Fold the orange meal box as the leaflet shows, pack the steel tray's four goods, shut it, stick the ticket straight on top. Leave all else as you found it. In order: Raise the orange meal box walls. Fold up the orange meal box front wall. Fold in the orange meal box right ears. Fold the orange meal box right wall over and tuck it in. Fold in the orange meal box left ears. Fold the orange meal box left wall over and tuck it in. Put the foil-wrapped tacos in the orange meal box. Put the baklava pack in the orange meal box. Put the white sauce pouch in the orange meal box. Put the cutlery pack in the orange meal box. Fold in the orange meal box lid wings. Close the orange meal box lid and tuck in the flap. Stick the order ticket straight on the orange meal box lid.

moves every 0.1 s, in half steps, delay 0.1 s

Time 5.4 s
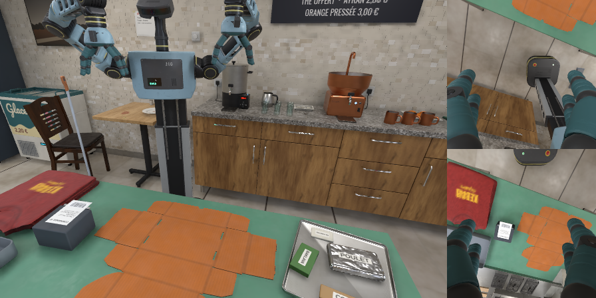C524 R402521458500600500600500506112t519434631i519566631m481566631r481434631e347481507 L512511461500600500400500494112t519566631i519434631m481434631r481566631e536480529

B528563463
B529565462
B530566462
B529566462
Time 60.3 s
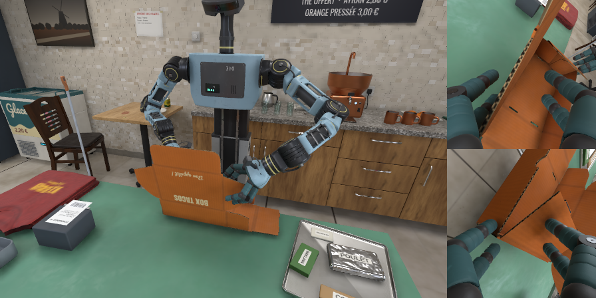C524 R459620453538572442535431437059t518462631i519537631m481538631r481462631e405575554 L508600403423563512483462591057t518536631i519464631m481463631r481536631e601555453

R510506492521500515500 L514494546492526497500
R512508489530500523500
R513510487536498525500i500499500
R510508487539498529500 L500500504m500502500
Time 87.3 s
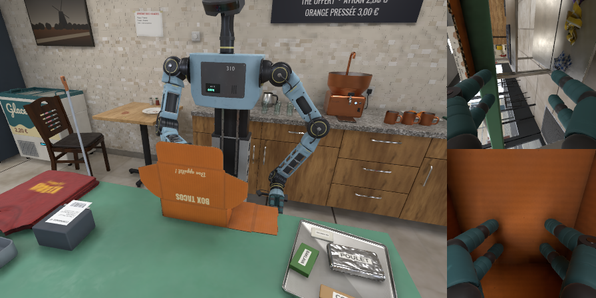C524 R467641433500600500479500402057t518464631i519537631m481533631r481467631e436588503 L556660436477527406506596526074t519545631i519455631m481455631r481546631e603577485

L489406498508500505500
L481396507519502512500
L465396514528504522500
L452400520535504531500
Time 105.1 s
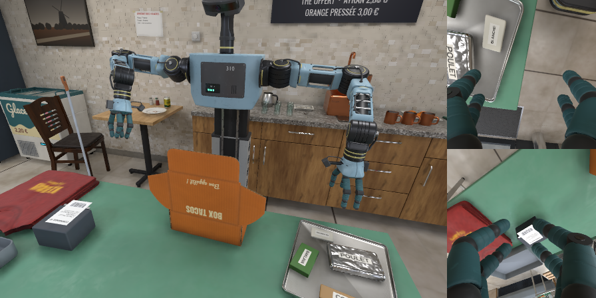C524 R402579457491594466571482432028t518478631i519522631m481522631r481478631e380517547 L604611409500600500511500599103t519560631i519441631m481440631r481559631e625527477

L498498503500500500500
B501501499
B506507492
B515519480
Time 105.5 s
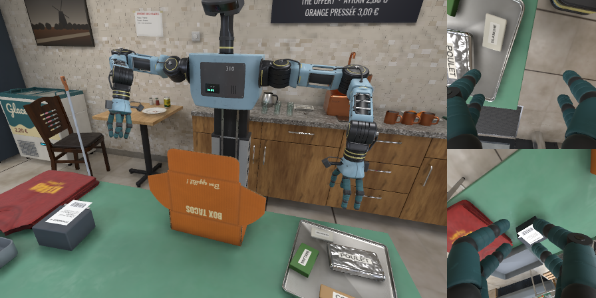C524 R401579457491594467571482432028t518478631i519522631m481522631r481478631e380517547 L603611409500600500511500599103t519560631i519441631m481440631r481559631e625527477

B525531467
B532539458
B534542456
B531539459
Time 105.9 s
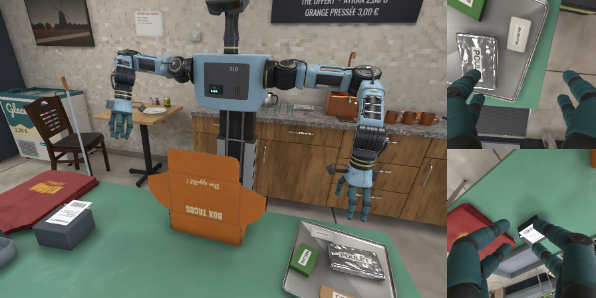C524 R404579454488594468564482425028t518478631i519522631m481522631r481478631e394517545 L600611386500600500521500598103t519560631i519441631m481440631r481559631e629527447

B524529469
B513516482
hold
hold
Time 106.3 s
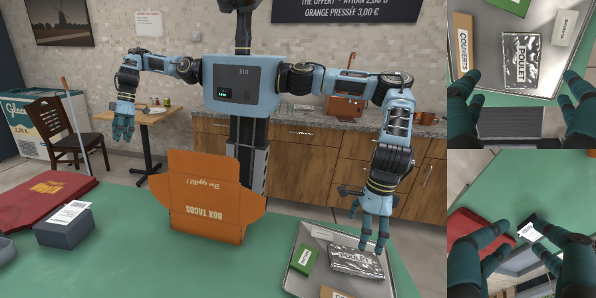C524 R407579450485594469558483420028t518478631i519522631m481522631r481478631e401516544 L597612368500600501528500596103t519560631i519441631m481440631r481559631e630527432

hold
hold
L503506492
hold
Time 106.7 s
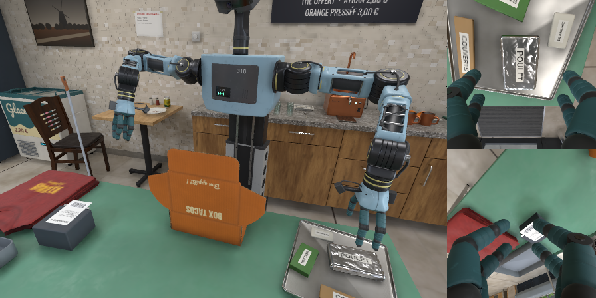C524 R406579452485594468558482421028t518478631i519522631m481522631r481478631e401517544 L596611370500600500528500596103t519560631i519441631m481440631r481559631e630527432

hold
hold
hold
hold
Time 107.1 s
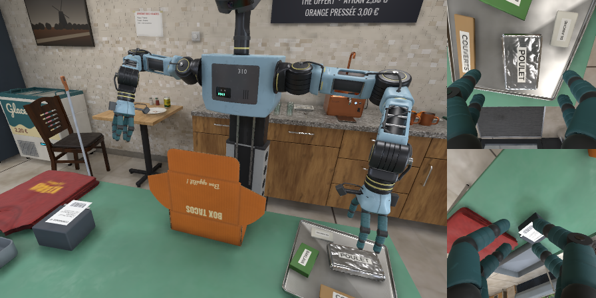C524 R406579452485594469558483421028t518478631i519522631m481522631r481478631e401517544 L597611369500600500528500596103t519560631i519441631m481440631r481559631e630527432

hold
L500532500
L502564501
L502592501
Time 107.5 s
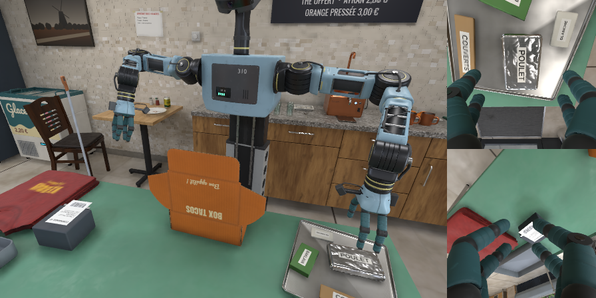C524 R406579451485594469558483421028t518478631i519522631m481522631r481478631e401517544 L597612369500600500528500596103t519560631i519441631m481440631r481559631e630528431

L503598499
L503574499
L502542501
hold
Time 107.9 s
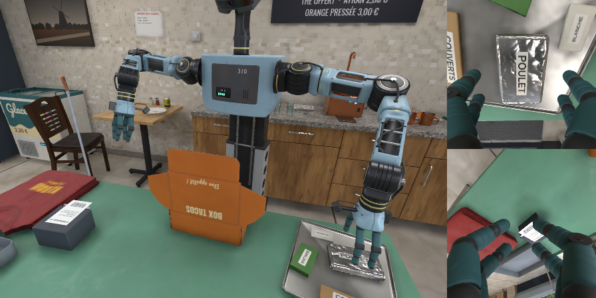C524 R406579451485594469558483421028t518478631i519522631m481522631r481478631e401517544 L597626369500600501528499596103t519560631i519441631m481440631r481559631e626531427

hold
hold
hold
hold
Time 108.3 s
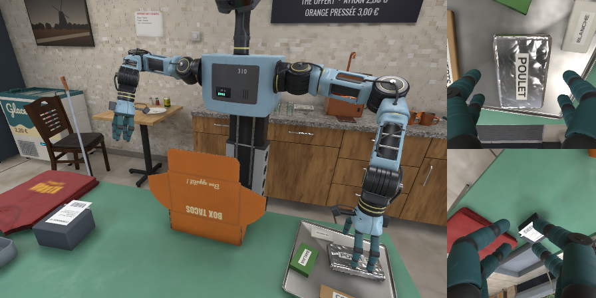C524 R406579451485594469558483421028t518478631i519522631m481522631r481478631e401517544 L597628369500600500528500596103t519560631i519441631m481440631r481559631e626532426

hold
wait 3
L505530503
L510558504500498500500
L510564504
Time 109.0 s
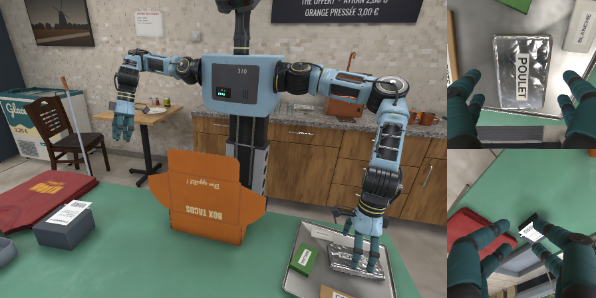C524 R406579452485594469558482421028t518478631i519522631m481522631r481478631e401517544 L597632369500600500528500596103t519560631i519441631m481440631r481559631e625533425

L505550503
L502532501
L501524503
L501516503
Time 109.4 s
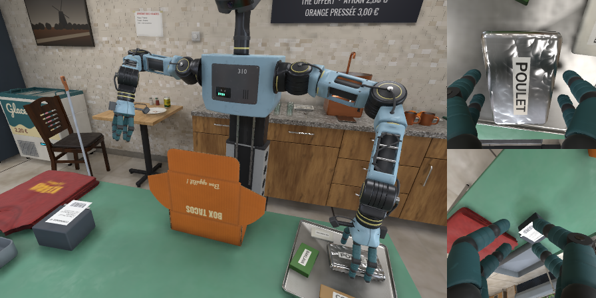C524 R406579451485594469558483421028t518478631i519522631m481522631r481478631e401517544 L598638369500600500528500596103t519560631i519441631m481440631r481559631e623536423

hold
hold
Lt500494500i500504500m500505500r500495500
hold
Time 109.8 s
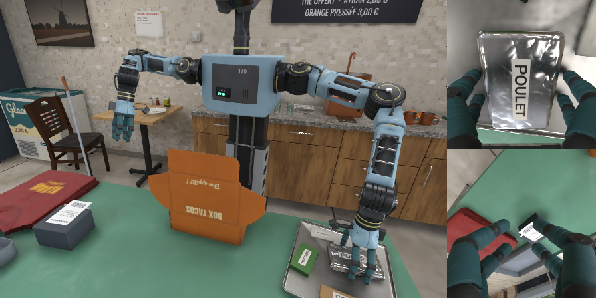C524 R406579451485594469558483421028t518478631i519522631m481522631r481478631e401517544 L598640369500600500527500596101t519559631i519441631m481441631r481559631e623537423

Li500504500r500495500
Lt500495500i500504500m500504500r500495500
Lt500495500i500504500m500505500r500495500
Lt500495500i500504500r500495500
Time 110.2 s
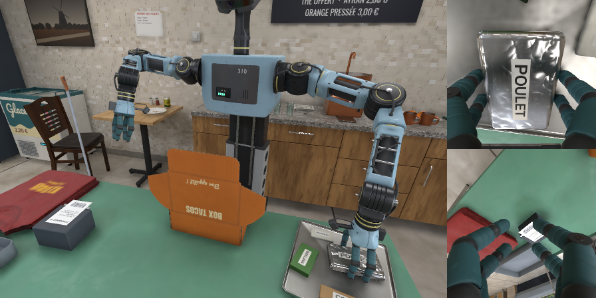C524 R406579452485594469558483421028t518478631i519522631m481522631r481478631e401517544 L598640369500600500528500596090t519552631i519446631m481446631r481553631e623537423

Lt500495500i500500499m500499500r500495500
Lt500500501i500499500m500499500r500499500
Lt500496501i500505501m500506501r500495501
Lt500493501i500513502m500514501r500490501
Lt500490500i500517501m500518501r500486501
hold
Lt500491500m500515501
Li500513501
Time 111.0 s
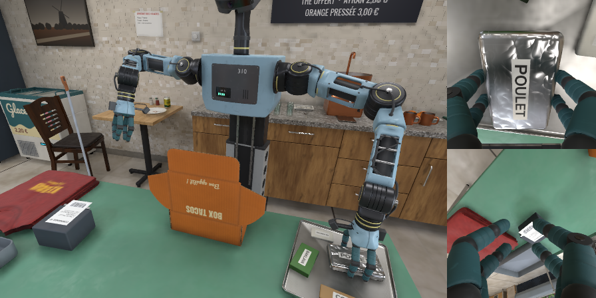C524 R406579451485594469558483420028t518478631i519522631m481522631r481478631e401517544 L598640369500600500528500596082t519548631i519450632m481450631r481548632e623537423

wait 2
L501484503
L499466502
L495422504
L485384509
L460364527
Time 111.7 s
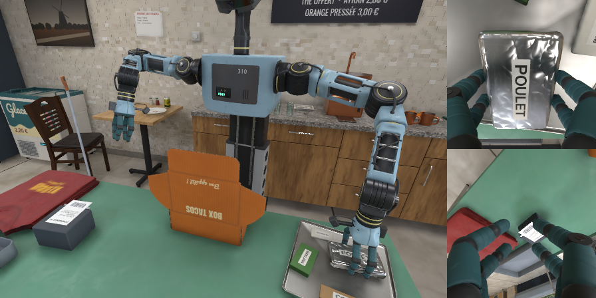C524 R406579451485594469558483420028t518478631i519522631m481522631r481478631e401517544 L598636369500600500527500596082t519548631i519450632m481450631r481548632e624535424

L432370545
L400402563
L378436575
L364466583502502501500
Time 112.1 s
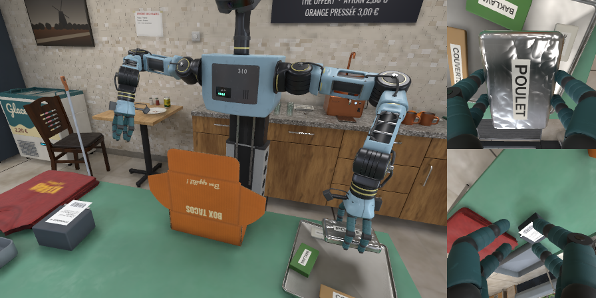C524 R406579452485594469558483420028t518478631i519522631m481522631r481478631e401517544 L589617374500600499527501596082t519548631i519450632m481450631r481548632e629528431

L357482586502502501500
L353490585
L351494581e449530435
L348496575
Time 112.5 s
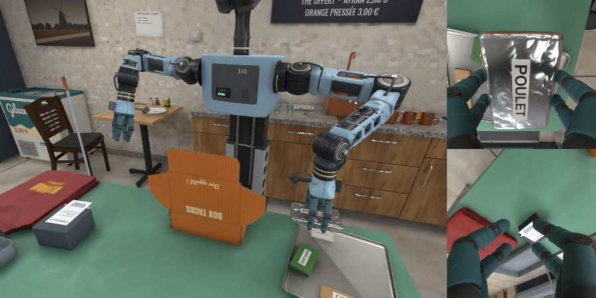C524 R406579451485594469558483420028t518478631i519522631m481522631r481478631e401517544 L568613386501600499528500596082t519548631i519450632m481450631r481548632e627530427

L346496567
L345498559
L341498554
L339498551501502503500
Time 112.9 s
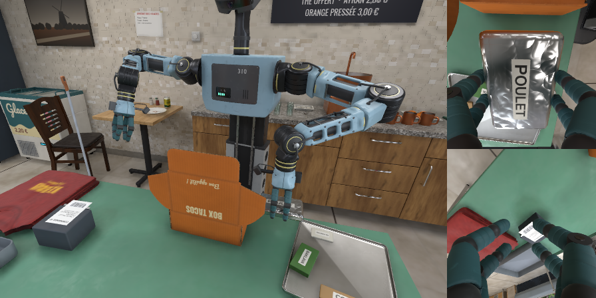C524 R406579451485594469558483420028t518478631i519522631m481522631r481478631e401517544 L544613397501600500528500596082t519548631i519450632m481450631r481548632e615536414

L338498548e357538435
L339500546
L340502544499502502500
L342510546
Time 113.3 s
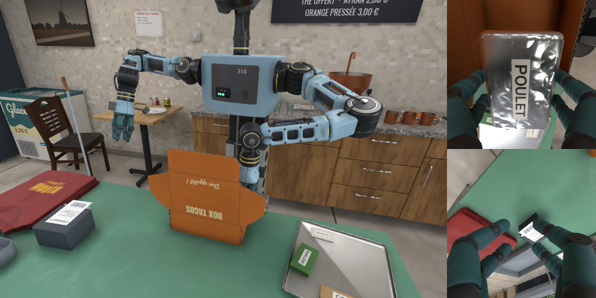C524 R406579452485594469558483420028t518478631i519522631m481522631r481478631e401517544 L515613405501600500529500596082t519548631i519450632m481450631r481548632e587545402

L351516542
L393514532
L441508520
hold
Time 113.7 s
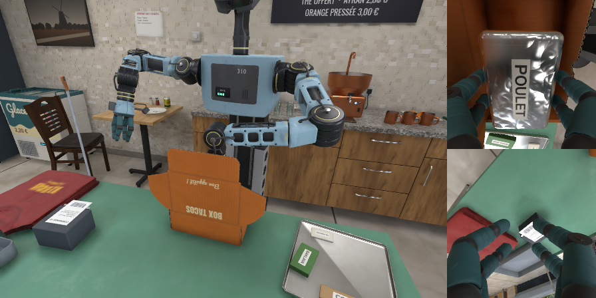C524 R406579452485594469558483420028t518478631i519522631m481522631r481478631e401517544 L495615410501600500529500596082t519548631i519450632m481450631r481548632e569549401

hold
hold
hold
hold
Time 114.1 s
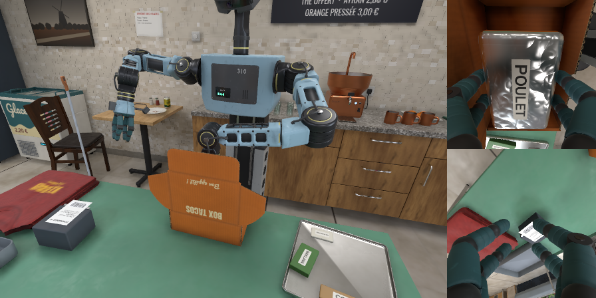C524 R406579452485594469558483421028t518478631i519522631m481522631r481478631e401517544 L492616411500600500529500596082t519548631i519450632m481450631r481548632e567550401

hold
hold
L504498500
hold
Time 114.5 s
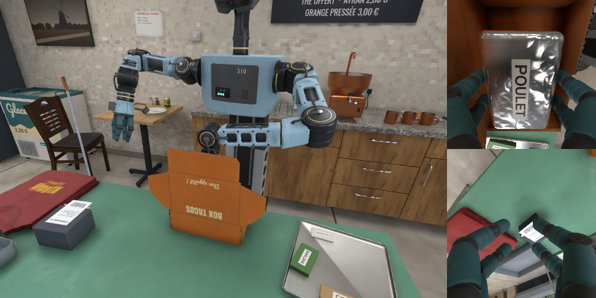C524 R406579452486594469558482420028t518478631i519522631m481522631r481478631e401517544 L492616411500600500529500596082t519548631i519450632m481450631r481548632e567550401

hold
hold
L503510502
L504526505
L506546506
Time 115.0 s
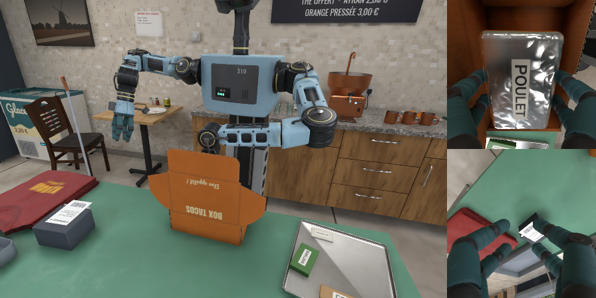C524 R406579452486594469558482421028t518478631i519522631m481522631r481478631e401517544 L492616411500600500529500596082t519548631i519450632m481450631r481548632e567550401

L504562505e492520509
L505572503
L502574501
L503576502
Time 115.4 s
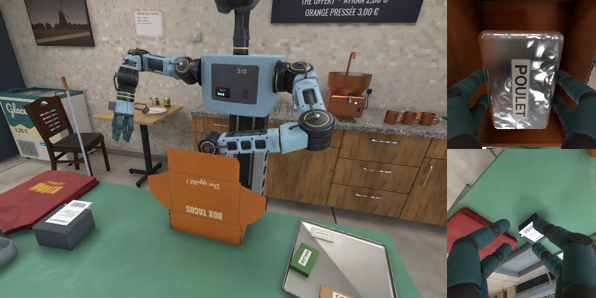C524 R406579452485594469558482421028t518478631i519522631m481522631r481478631e401517544 L492625411500600500529500596082t519548631i519450632m481450631r481548632e566553403

L502572501
L503560502
L504546500t500494500i500510501m500510501r500491500
Lt500498500i500503500m500503500r500497500
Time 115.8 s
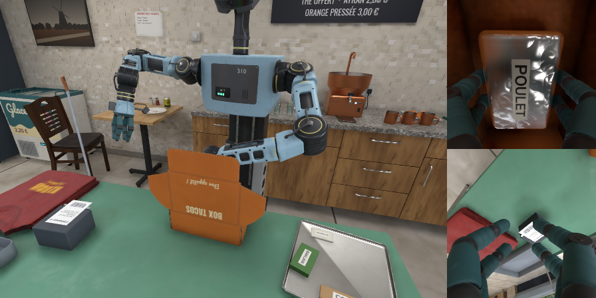C524 R406579452486594469558482421028t518478631i519522631m481522631r481478631e401517544 L492638412500600500529500596082t519548631i519450632m481450631r481548632e564559406

L503512502t500501500i500499500m500499500r500501500
Lt500503500i500497500m500497500r500503500
Lt500505500i500495500m500495500r500505500
Lt500510500i500491500m500492500r500509500
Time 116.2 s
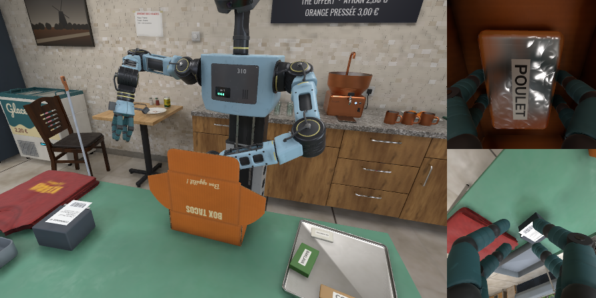C524 R406579452486594469558482421028t518478631i519522631m481522631r481478631e401517544 L492640412500600500529500596087t519551631i519447631m481447631r481550631e564559406

Lt500508500
Lt500504500i500497500m500497500r500505500
Li500501500
hold
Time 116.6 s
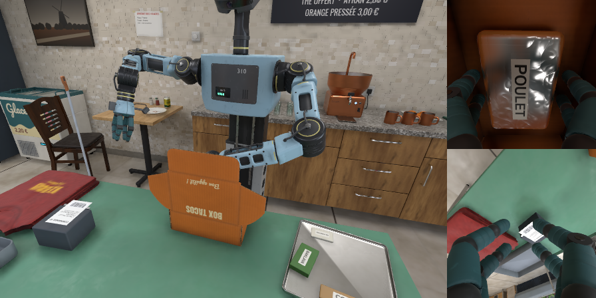C524 R406579452486594469558482421028t518478631i519522631m481522631r481478631e401517544 L492640412500600500529500596101t519558631i519441631m481441631r481558631e564559406

Lm500501500
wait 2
L502446501
L503394502e513454475
L505350508e520436468
L517342511t500494500i500505500m500505500r500495500
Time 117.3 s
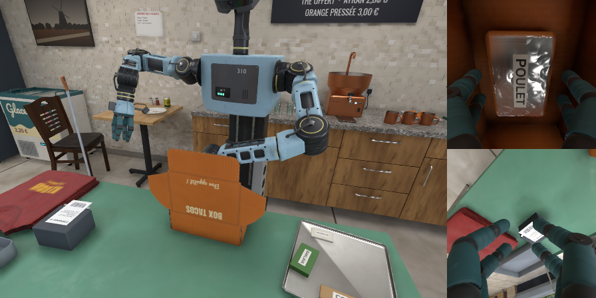C524 R406579452486594469558482421028t518478631i519522631m481522631r481478631e401517544 L492631412499600500529501596100t519558631i519442632m481442631r481558631e565557405

L559372504501508498500t500488500i500511500m500511500r500489500
L605414490501520498500t500488500m500511500
L639454478501546498500t500489500i500510500m500511500r500490500
L651478469501572498500t500495500i500503500m500504500r500497500
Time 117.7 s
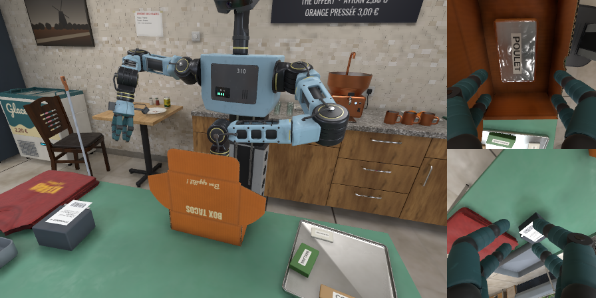C524 R406579452486594469558482421028t518478631i519522631m481522631r481478631e401517544 L501612412499600499535501594080t519547631i519451632m481451631r481549632e574548401

L653492466501592498500t500496500i500504500m500504500r500496500
L651496465501600498500i500504500m500504500r500496500
L650498464499604497500t500499500e633450555
L649500461499604497500t500499500i500500499m500501500r500500499e624450565
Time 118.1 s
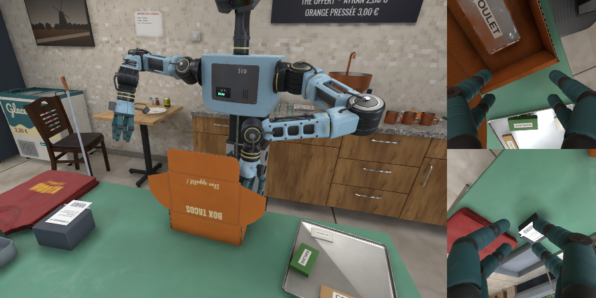C524 R406579452486594469558482421028t518478631i519522631m481522631r481478631e401517544 L527611405499600500578501563070t519542631i519456632m481457631r481544632e603539407

L644504450499606497500t500494500i500508500m500508500r500492500
L638506437501604498500t500499500i500500499m500501500r500500499
L620512417501604498500t500501500i500501500r500499500
L602518396499604497500
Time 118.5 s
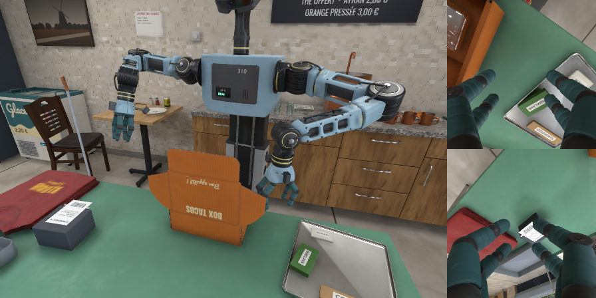C524 R406579452486594469558482421028t518478631i519522631m481522631r481478631e401517544 L547611398499600500598501518064t519539631i519459631m481460631r481541631e616534415

L578528382498604499500
L559542374498602499500
L541570389498590499500
L527594411498574499500
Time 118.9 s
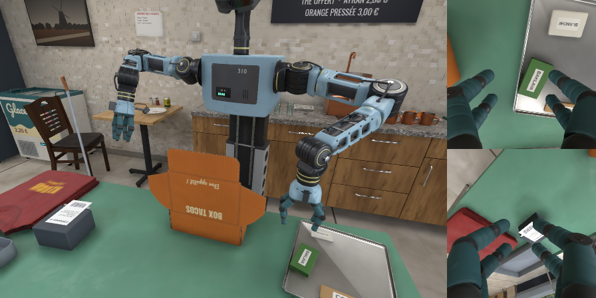C524 R406579452485594469558482421028t518478631i519522631m481522631r481478631e401517544 L559616380499600501593501463068t519542631i519458631m481458631r481542631e620533419

L517582447497548498500
L510550473496526500500
hold
hold
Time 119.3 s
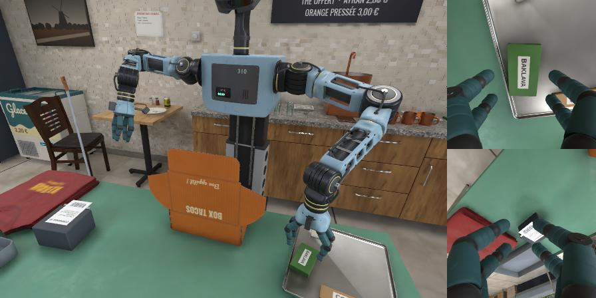C524 R406579451485594469558483420028t518478631i519522631m481522631r481478631e401517544 L562628371500600501580500440068t519542631i519458631m481458631r481542631e614537414

hold
hold
L499500502500500500500
hold
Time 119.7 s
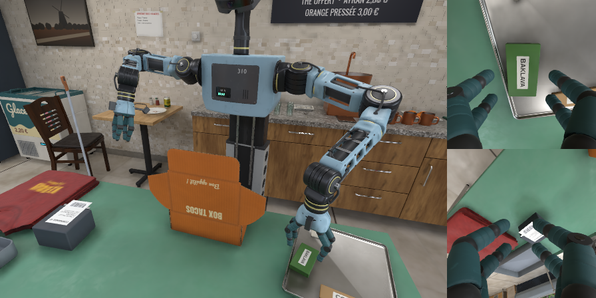C524 R406579452485594469558482421028t518478631i519522631m481522631r481478631e401517544 L562628371500600500579500439068t519542631i519458631m481458631r481542631e614537414

L507514500
L517540496e490508494
L522558495500498500500e485514490
L518558494
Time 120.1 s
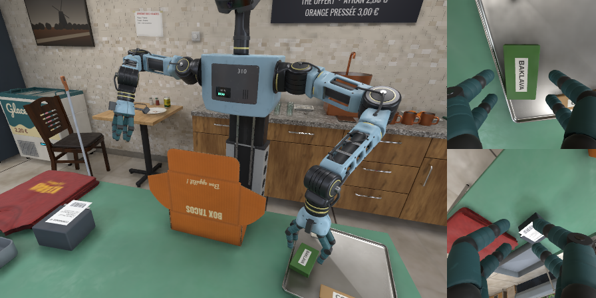C524 R406579452485594469558482421028t518478631i519522631m481522631r481478631e401517544 L563631370500600500579500439068t519542631i519458631m481458631r481542631e614538414

L514546497
L512528496
L513518494
L513516494
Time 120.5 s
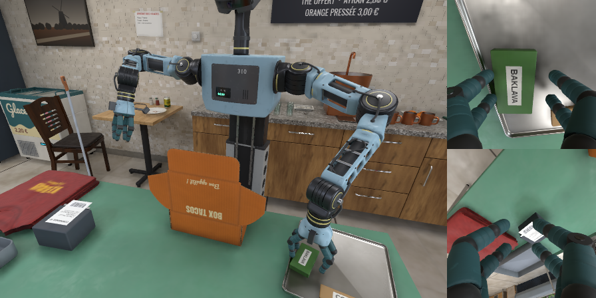C524 R406579452485594469558482421028t518478631i519522631m481522631r481478631e401517544 L565638369500600500580500440069t519542631i519457631m481457631r481542631e611540413

L513518494m500502500
L508514495t500495500i500501500m500501500r500495500
Lm500499500
Lt500495500i500499500r500495500
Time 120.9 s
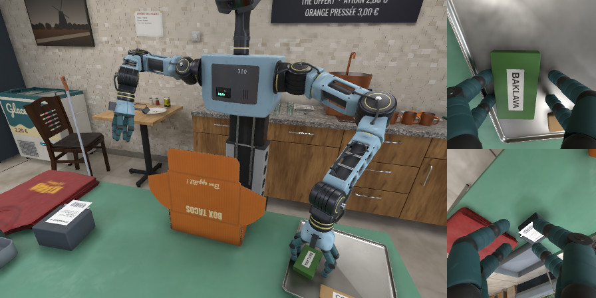C524 R406579451485594469558483421028t518478631i519522631m481522631r481478631e401517544 L567641368500600500580500440067t519540631i519457631m481457631r481541631e611541412

Lt500495500r500495500
Lt500495500r500495500
Lt500495500r500495500
Lt500495500r500495500
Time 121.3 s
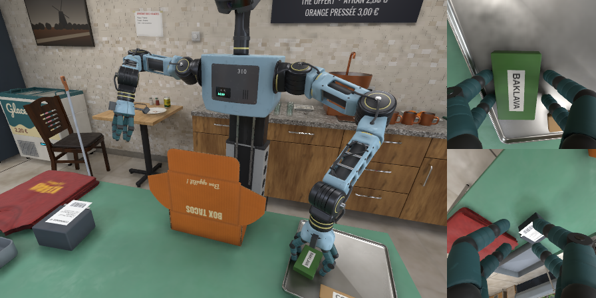C524 R406579452485594469558482421028t518478631i519522631m481522631r481478631e401517544 L567641368500600500580500440061t519534631i519457631m481456631r481535631e611541412

Lt500495500r500495500
Lt500495500r500495500
Lt500495500r500495500
Lt500495500r500495500
